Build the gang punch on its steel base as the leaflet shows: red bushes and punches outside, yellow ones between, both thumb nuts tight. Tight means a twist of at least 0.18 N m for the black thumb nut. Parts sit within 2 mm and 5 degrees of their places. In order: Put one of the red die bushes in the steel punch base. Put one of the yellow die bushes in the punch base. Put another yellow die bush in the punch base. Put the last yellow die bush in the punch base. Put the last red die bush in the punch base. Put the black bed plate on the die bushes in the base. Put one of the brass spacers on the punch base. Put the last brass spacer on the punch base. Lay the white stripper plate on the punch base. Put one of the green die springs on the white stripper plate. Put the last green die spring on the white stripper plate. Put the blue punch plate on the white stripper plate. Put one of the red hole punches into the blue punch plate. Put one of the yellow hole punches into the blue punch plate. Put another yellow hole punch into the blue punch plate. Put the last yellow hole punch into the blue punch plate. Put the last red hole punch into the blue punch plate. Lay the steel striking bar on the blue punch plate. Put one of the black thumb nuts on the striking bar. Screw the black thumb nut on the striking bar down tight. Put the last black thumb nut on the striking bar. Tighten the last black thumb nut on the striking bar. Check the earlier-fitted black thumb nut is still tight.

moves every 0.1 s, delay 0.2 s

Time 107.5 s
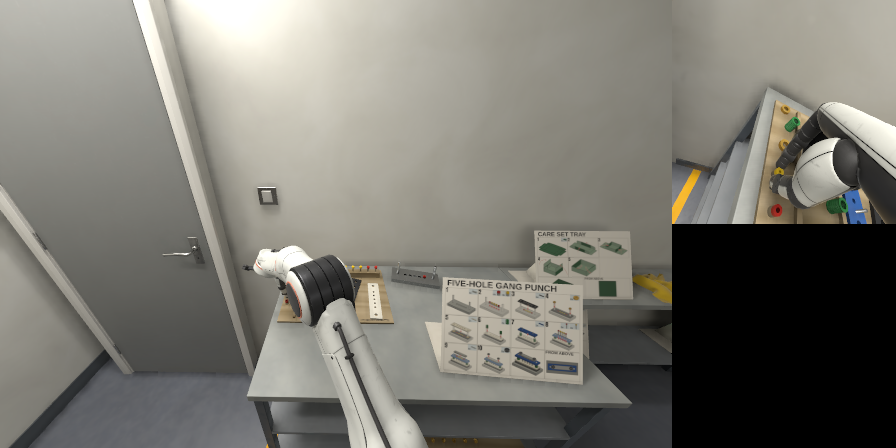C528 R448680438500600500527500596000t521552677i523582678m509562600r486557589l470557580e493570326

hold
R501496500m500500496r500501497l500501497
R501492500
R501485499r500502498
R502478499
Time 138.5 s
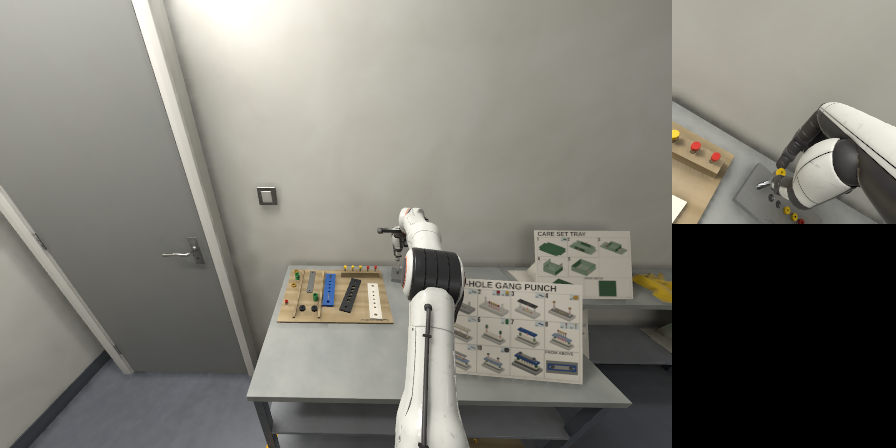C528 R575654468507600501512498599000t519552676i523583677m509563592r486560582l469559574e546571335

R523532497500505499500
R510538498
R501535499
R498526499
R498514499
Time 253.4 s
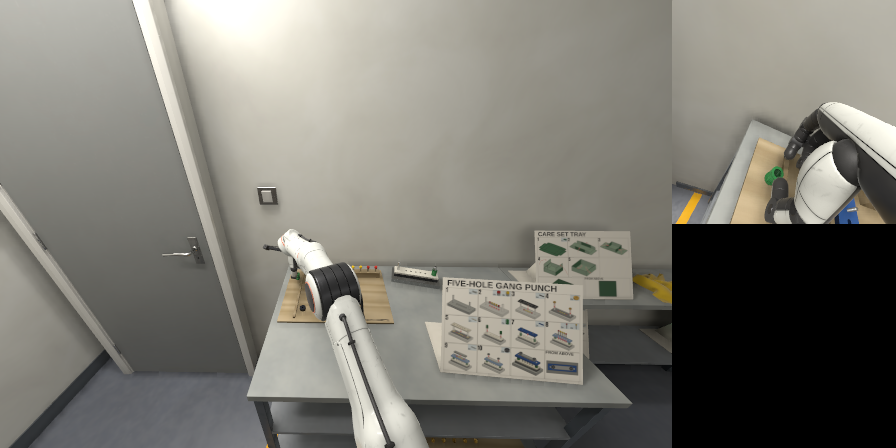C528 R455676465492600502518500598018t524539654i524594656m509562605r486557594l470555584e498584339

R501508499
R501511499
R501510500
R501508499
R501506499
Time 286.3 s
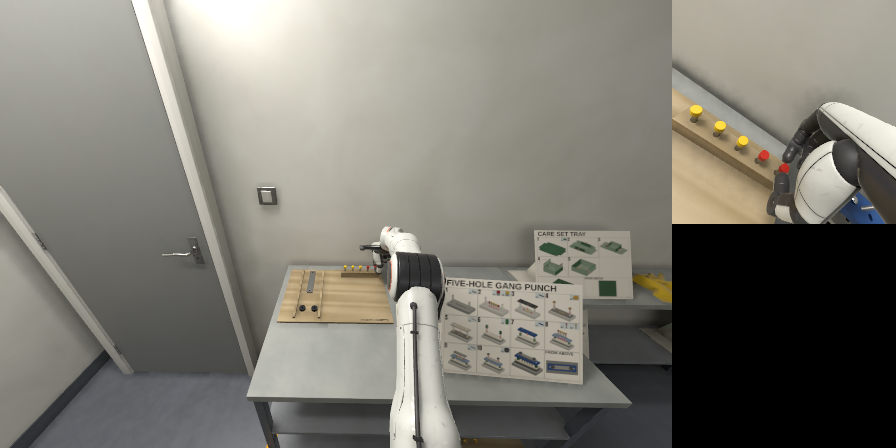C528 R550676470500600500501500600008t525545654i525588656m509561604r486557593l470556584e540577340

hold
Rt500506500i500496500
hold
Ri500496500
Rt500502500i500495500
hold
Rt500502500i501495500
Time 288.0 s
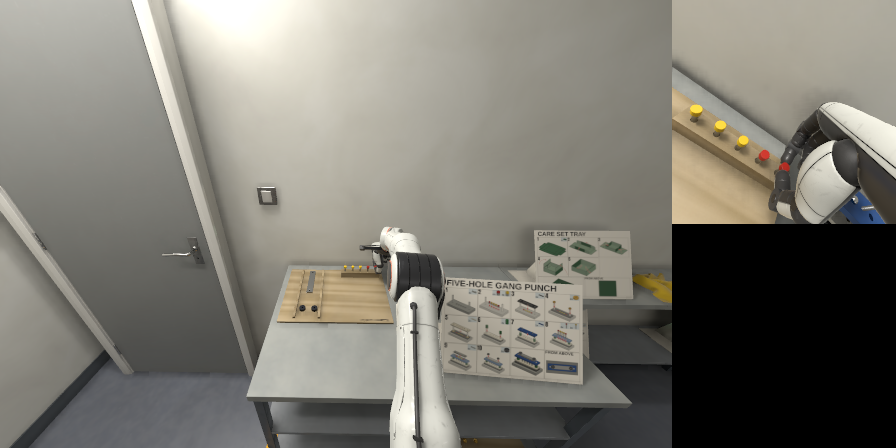C528 R550676470500600500501500600000t525550654i526581657m509562598r486557588l470557579e540577340

R500495498
R500492499m500501497r500502498l500501498
R499488499
R499484499500500499500
R500481499
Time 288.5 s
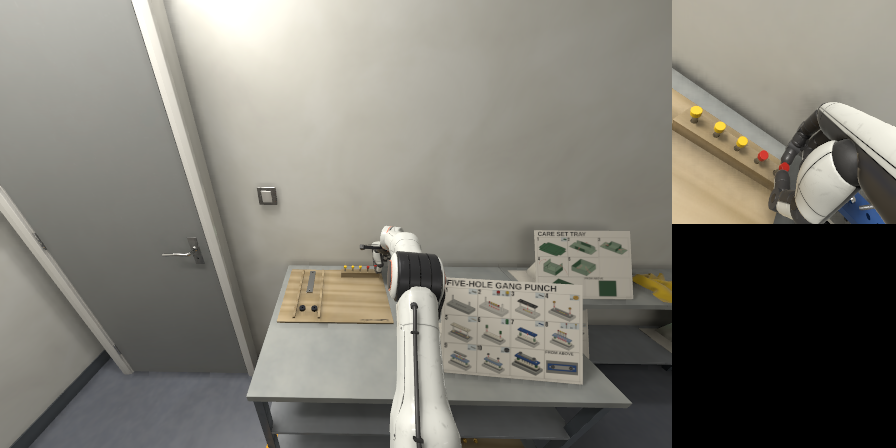C528 R550675470500600500501500600000t525550654i526582656m509562592r486558583l469558575e540576340

R500481499
R500483499
R499487499
R499492499
hold
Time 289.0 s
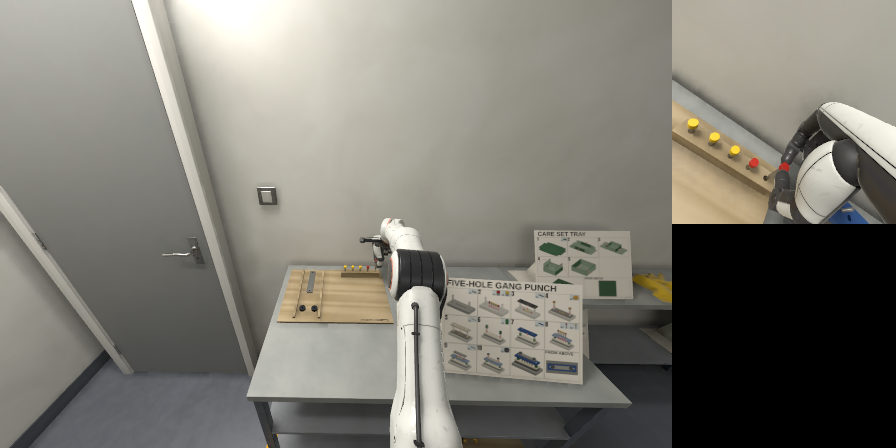C528 R550666470501600500501500600000t525550654i526582656m509563591r486559582l469559574e539573338

hold
R500489499
R503479499
R514470497
R527471495
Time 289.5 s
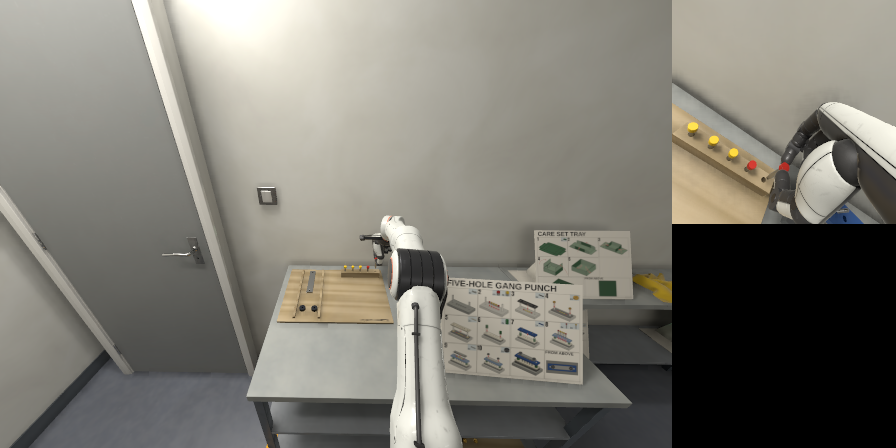C528 R550663470501600500501500600000t525550654i526582656m509563591r486559582l469559574e539573337

R539476495500499501500
R546484493
R548491493500499501500
R548493493501499501500
R550495493
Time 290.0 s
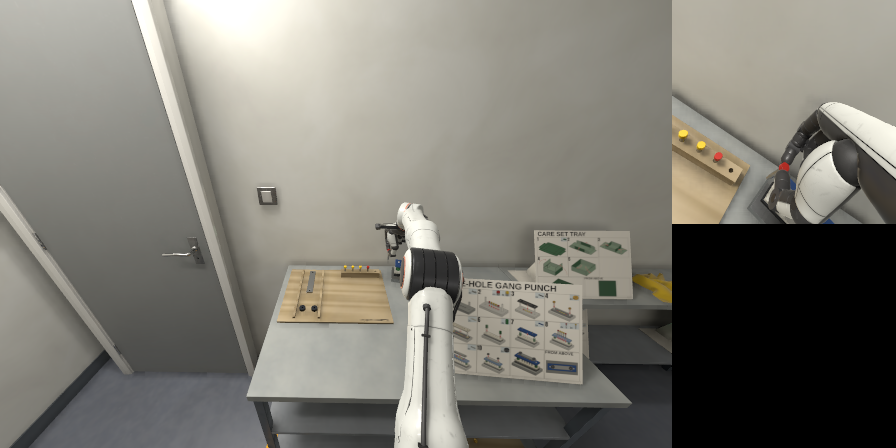C528 R566650468501600500500500600000t525550654i526582656m509563591r486559582l469559574e546571335

R549496493501500500500
R549497493501499500500
R548499492
R543505493501500501500
R536510494
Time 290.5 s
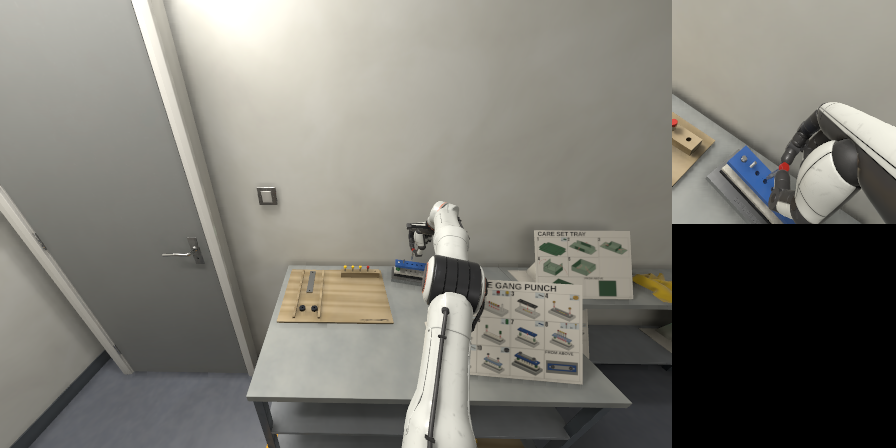C528 R593648465500600502499498600000t525550654i526582656m509563591r486559582l469559574e558577336

R521514496
R506513499
R499508500
hold
hold
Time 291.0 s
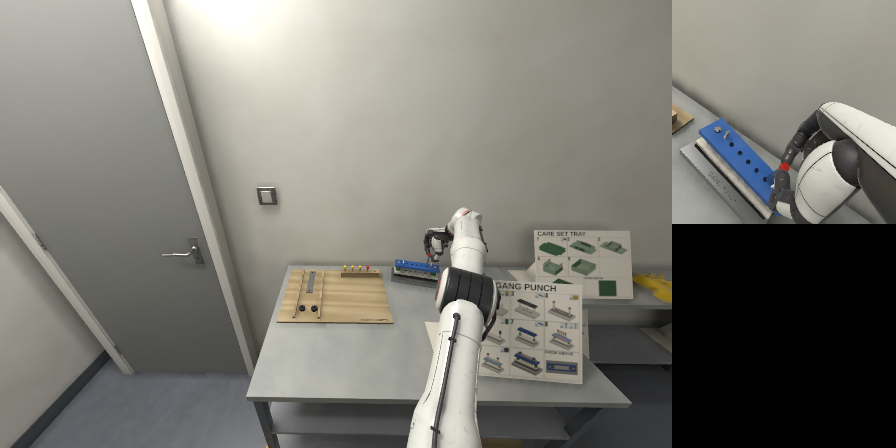C528 R609654463498600502498498600000t525550654i526582656m509563591r486559582l469559574e566586337

R500498498
hold
R499499499501499499500
R499500499
R499501499
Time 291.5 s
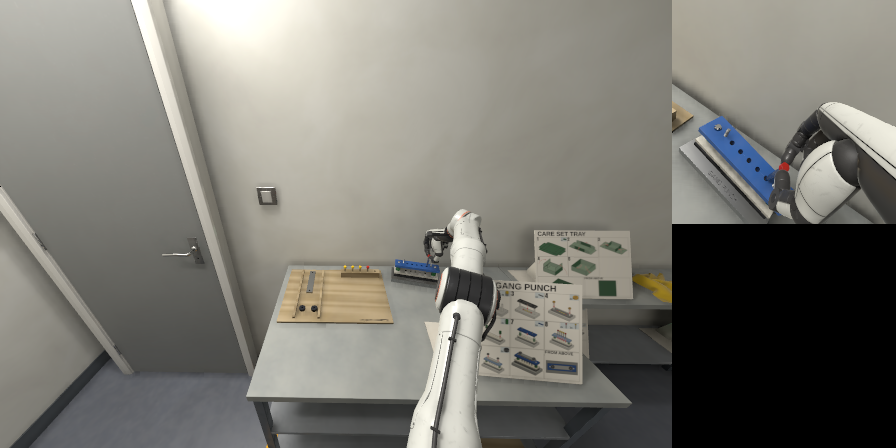C528 R609654463499600502499498600000t525550654i526582656m509563591r486559582l469559574e566586337

R500501499
R499501498
R499501498
hold
R500501499
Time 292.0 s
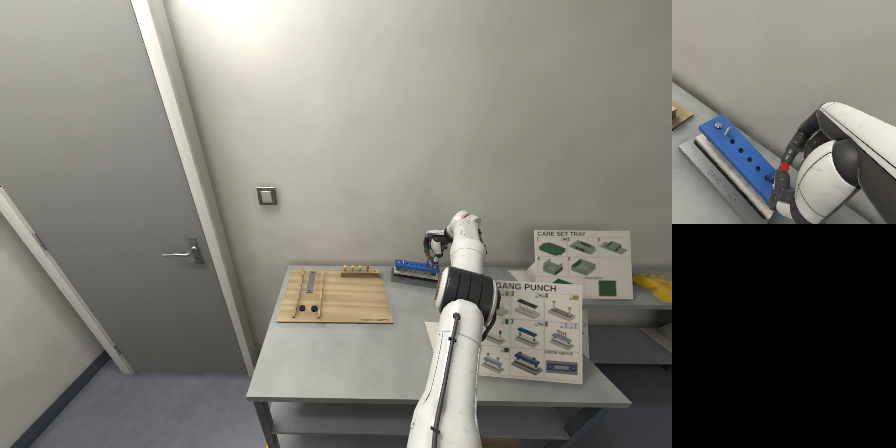C528 R609656463500600503498497600000t525550654i526582656m509563591r486559582l469559574e566585337

R500502499
R499503499
hold
hold
hold
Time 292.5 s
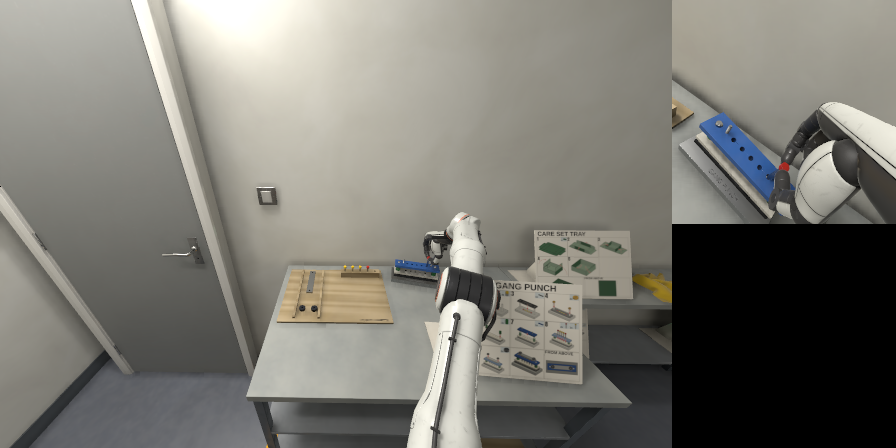C528 R609657463500600503498497600000t525550654i526582656m509563591r486559582l469559574e566585337

hold
hold
hold
R499498498
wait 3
R499504499
R499509499
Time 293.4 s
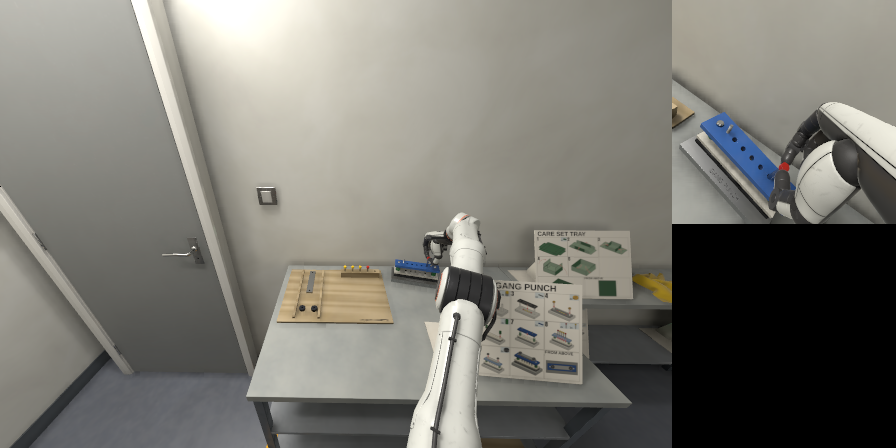C528 R609657463500600503498497600000t525550654i526582656m509563591r486559582l469559574e566585337

R499512499
R499511499
R499512499
R499511499
R500507499
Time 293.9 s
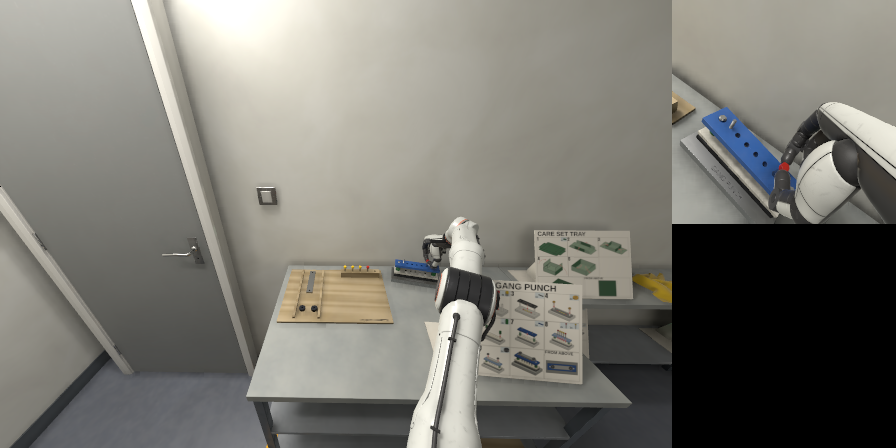C528 R609662463500600503498497600000t525550654i526582656m509563591r486559582l469559574e566586337

R500504498
hold
R499499499
hold
hold
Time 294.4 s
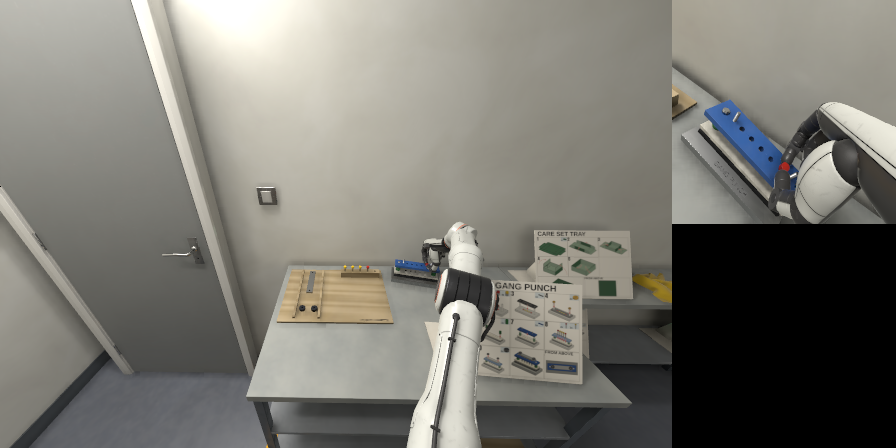C528 R609667463500600503498497600000t525551654i526582656m509563591r486559582l469559574e566587338

Rt500503499i500498499r500501499
Rt500501500i500499500r500500499
Rt500499500i500501500r500499500
Rt500498500i500501500r500500501
Rt500498500i500502500
Rt500498500i500502500
Rt500495500i499506500m500500502r500499502l500499502
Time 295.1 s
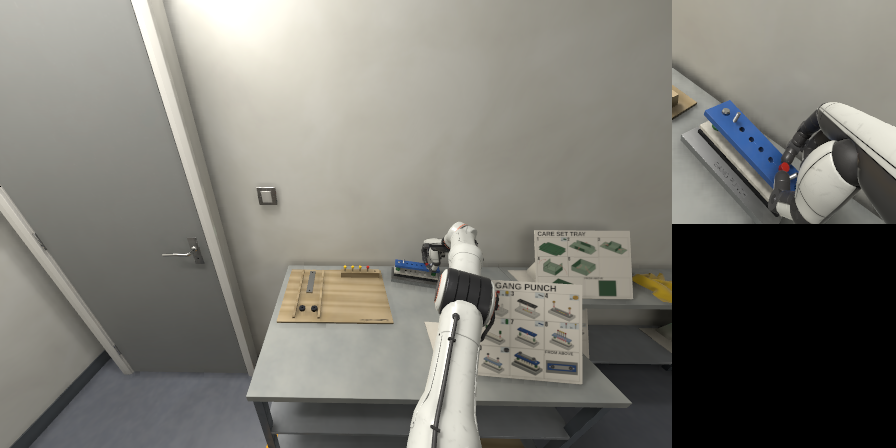C528 R609667463500600503498497600003t525549655i526583657m509563591r486559582l469559574e566587338

Rt500495500i499506500m500499508r500498506l501497504
Rm500500509r500498506l500499503
Rm500500509r499499506l500499502
Rm500499505r499501504l500500502
Rm500500503r500500503l500500502
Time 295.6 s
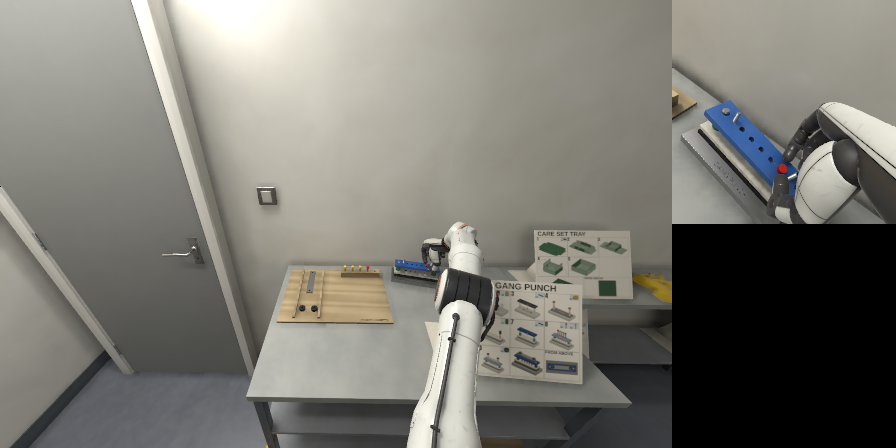C528 R609667463500600503498497600011t524544655i525590657m509562598r486557588l469557577e566587338

Rm500500502r500500503l501500502
Rl501500502
Rm500500502l501500502
Rl500500502
Rl500500502
R499498499l500500502
R499493498l501499502
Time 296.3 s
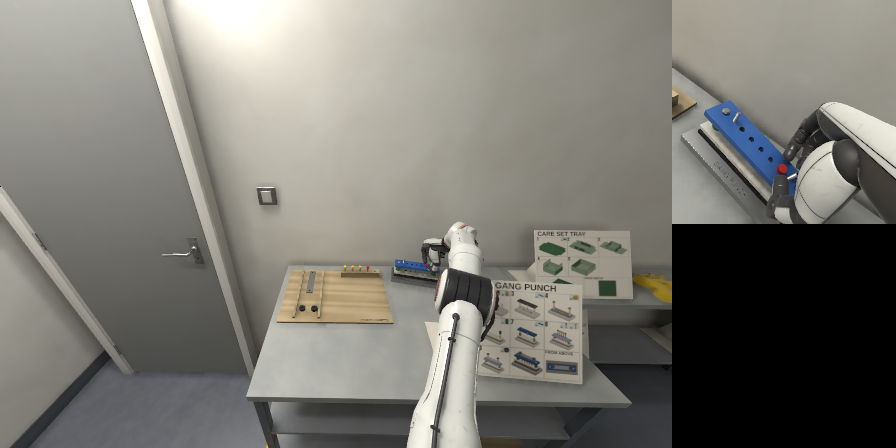C528 R609667463500600503498497600012t524543655i525590657m509561605r486557594l469556582e566587338

R497487498
R487481500
R474480501500501500500
R460484503
R451491503499501499500
